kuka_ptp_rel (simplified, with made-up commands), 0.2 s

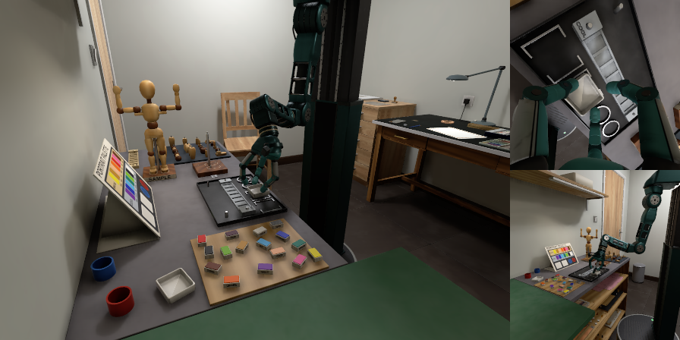R joints -15 5 106 28 -91 92, 463 124 854, 36 -11 -93, 17 -97 19, 52, tips 0 -38 153, 25 14 151, -32 19 153. Torso joints 722. Base. Camera 981 732 1215, -61 -71 -37, -76 65 -1

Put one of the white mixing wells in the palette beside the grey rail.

PTP_REL {A1 -0.02, A2 -0.03, A3 0.06, A4 -0.01, A5 0.00, A6 0.02}
GRIP(37.7)
SET_thumb({thumb_x 0.0, thumb_y 3.2, thumb_z -1.2})
SET_index({index_x -3.5, index_y -1.9, index_z -1.9})
SET_middle({middle_x 3.7, middle_y -2.1, middle_z -1.2})
